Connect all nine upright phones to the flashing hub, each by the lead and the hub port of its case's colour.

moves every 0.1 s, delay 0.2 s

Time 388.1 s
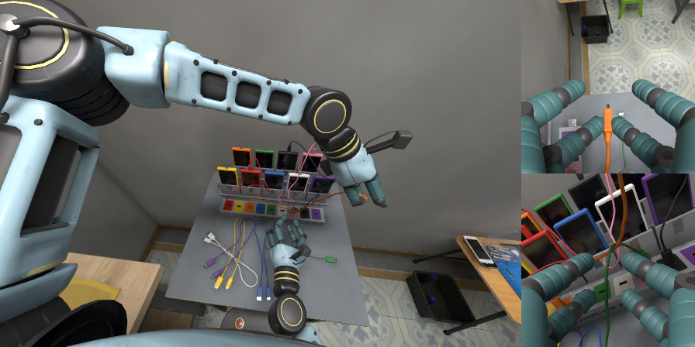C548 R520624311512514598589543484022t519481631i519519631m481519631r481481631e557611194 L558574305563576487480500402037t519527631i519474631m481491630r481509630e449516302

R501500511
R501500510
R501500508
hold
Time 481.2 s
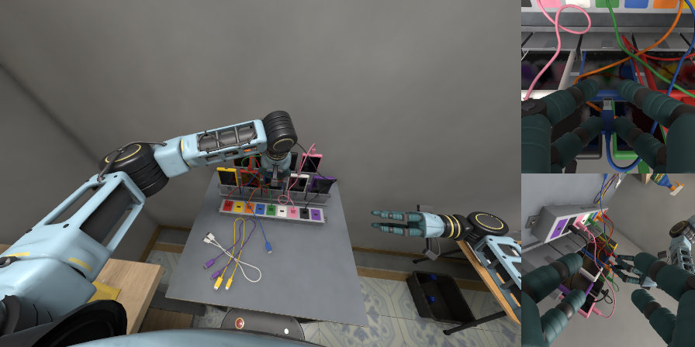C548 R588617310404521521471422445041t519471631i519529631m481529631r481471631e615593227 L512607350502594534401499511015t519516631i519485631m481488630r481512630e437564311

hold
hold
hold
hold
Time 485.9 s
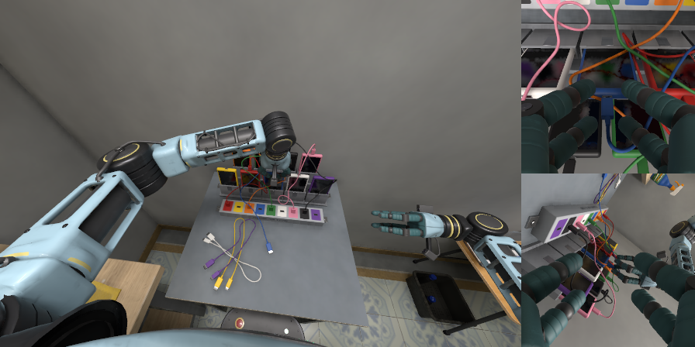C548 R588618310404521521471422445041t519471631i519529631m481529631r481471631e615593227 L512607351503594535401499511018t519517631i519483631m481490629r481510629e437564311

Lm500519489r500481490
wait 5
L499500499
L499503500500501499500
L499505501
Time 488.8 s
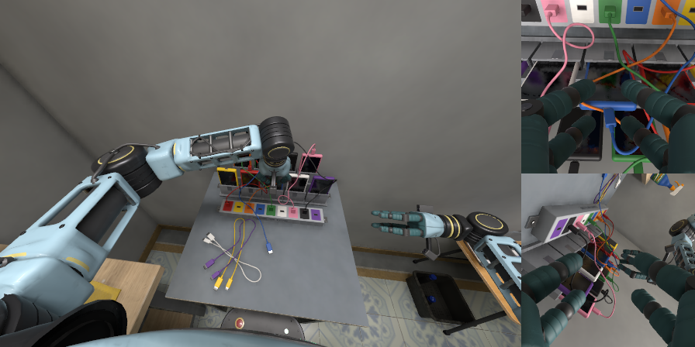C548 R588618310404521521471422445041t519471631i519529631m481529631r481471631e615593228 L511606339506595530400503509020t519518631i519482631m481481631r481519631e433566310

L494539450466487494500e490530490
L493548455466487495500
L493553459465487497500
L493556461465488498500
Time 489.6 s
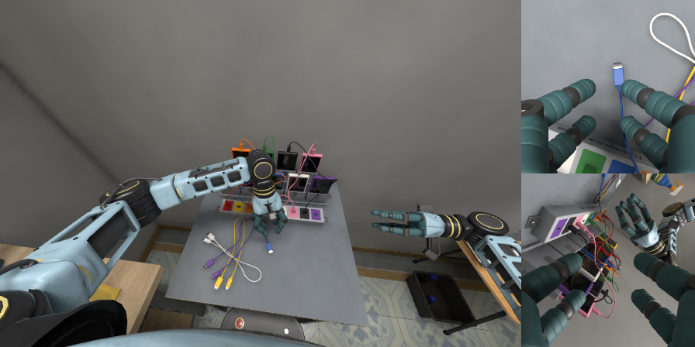C548 R588617310404521521471422445041t519471631i519529631m481529631r481471631e615592228 L508635308515589458403505475020t519518631i519482631m481481631r481519631e429587301

L499525489
L500512494497499500500
hold
hold
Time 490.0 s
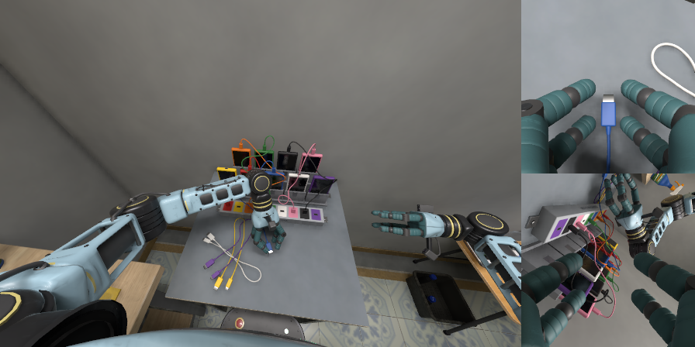C548 R588617310404521521471422445041t519471631i519529631m481529631r481471631e615593228 L508645303517582446405500470020t519518631i519482631m481481631r481519631e431592298

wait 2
L499500497
L499501495
L499503494500499500500
L499504496
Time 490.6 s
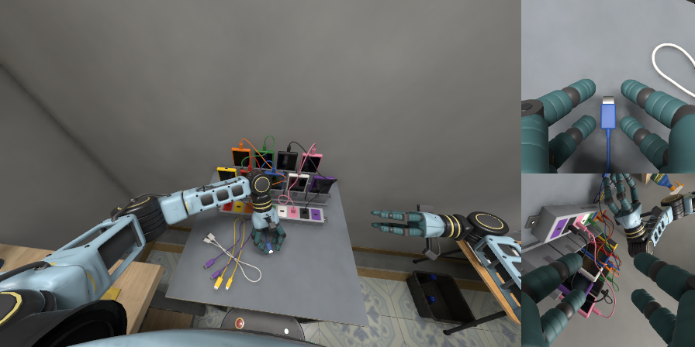C548 R588617310404521521471422445041t519471631i519529631m481529631r481471631e615593228 L508645302517582445405500470020t519518631i519482631m481481631r481519631e431593298

L499505497
L499506499
L499505499
L499505499
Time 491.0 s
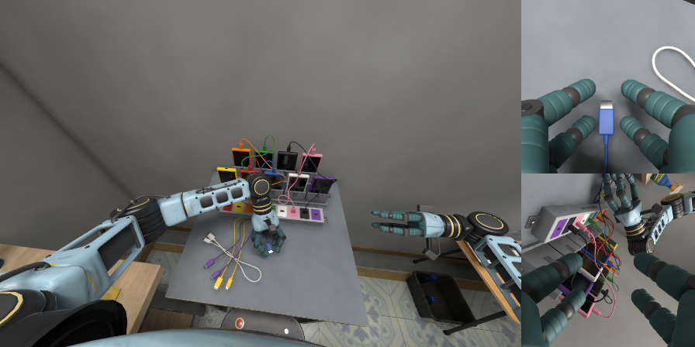C548 R588617310404521521471422445041t519471631i519529631m481529631r481471631e615593228 L508647301517582445405500469020t519518631i519482631m481481631r481519631e430593297

L499504499
L499503499
L499502499
L499500499
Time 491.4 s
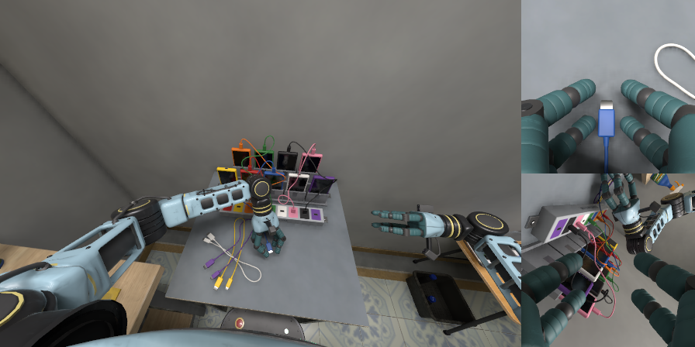C548 R588617310404521521471422445041t519471631i519529631m481529631r481471631e615593228 L508648301518582446405500469020t519518631i519482631m481481631r481519631e431594297

hold
Lr500499500
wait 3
Lt500499500i500503500m500499500r500497500
Lt500497500m500506500r500486498
Lm500516497r500487498
hold
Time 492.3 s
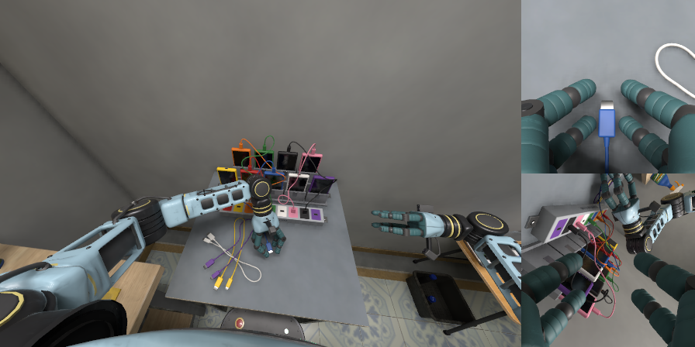C548 R588617310404521521471422445041t519471631i519529631m481529631r481471631e615593228 L508648301518582446405500469017t519517631i519484631m481482631r481515631e431594297

Lm500514497r500488497
Lr500483494
Lr500482494
hold
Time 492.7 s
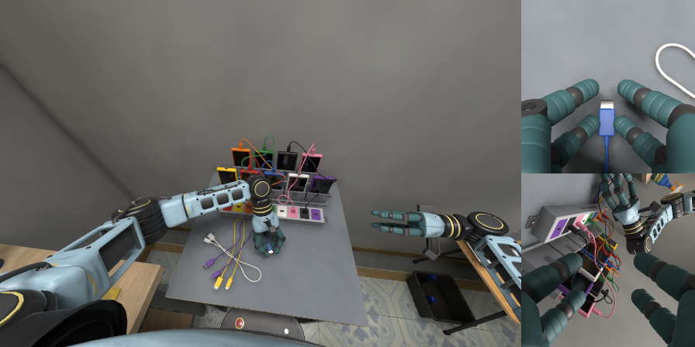C548 R588617310404521521471422445041t519471631i519529631m481529631r481471631e615593228 L508648301518582446405500469014t519515631i519485631m481485632r481512632e431594297

hold
L501501490m500513496
L504500481r500484493
L506501468500501500500
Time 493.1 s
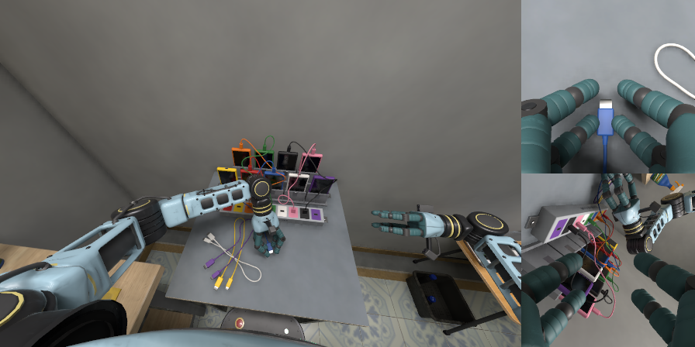C548 R588617310404521521471422445041t519471631i519529631m481529631r481471631e615593228 L508648301518582446405500469014t519515631i519485631m481484633r481511632e431594297

L508501461500502500500
L507501462
L506500469499502500500
L504500480
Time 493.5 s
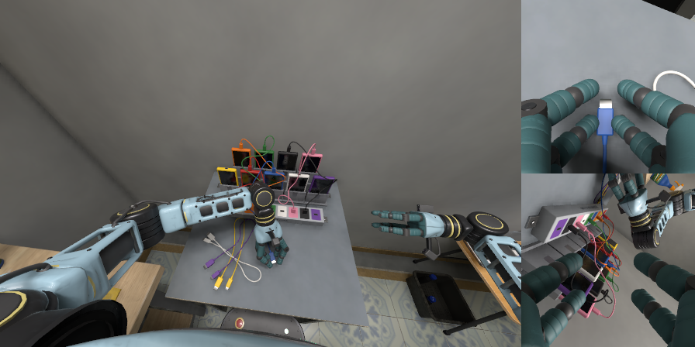C548 R588617310404521521471422445041t519471631i519529631m481529631r481471631e615593228 L511648290517583446405500470014t519515631i519485631m481484633r481511632e430596295

hold
L500501495
hold
hold
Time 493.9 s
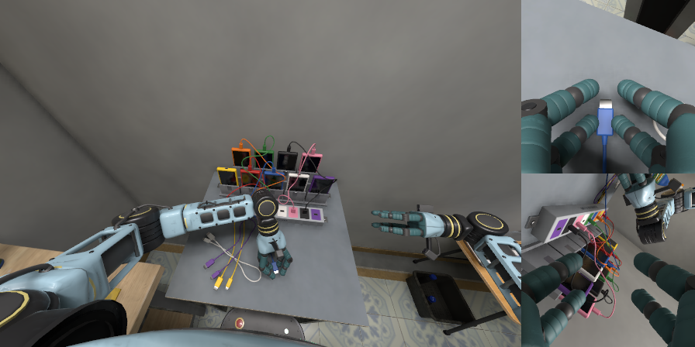C548 R588617310404521521471422445041t519471631i519529631m481529631r481471631e615593228 L512648286516582445404500471014t519515631i519485631m481484633r481511632e430597294

hold
L499501499m500507498r500492497
Lm500500499r500501500
Lt500502500i500498500m500498500r500502500
Lt500505500i500495500m500496500r500504500
Lt500503500i500496500m500495500
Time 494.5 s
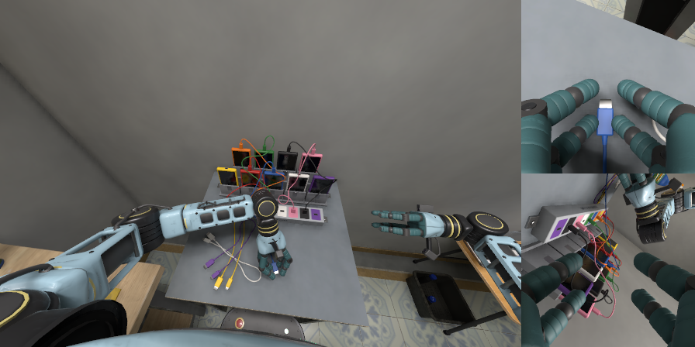C548 R588617310404521521471422445041t519471631i519529631m481529631r481471631e615593228 L512648286516582445404500471014t519515631i519485631m481483633r481512633e430597294

L500500499t500501500i500498500r500503500
L500498499r500503500
L499496499m500496501
L499490500
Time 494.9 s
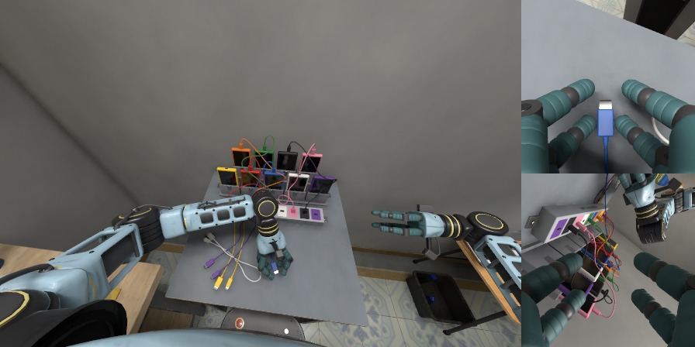C548 R588617310404521521471422445041t519471631i519529631m481529631r481471631e615593228 L512648286516582445404500471021t519518631i519481631m481481632r481514632e430597294

L499486500m500499499r500505499
L499488499t500501500m500501499r500504499
L499493499m500502498r500502499
Lm500502499
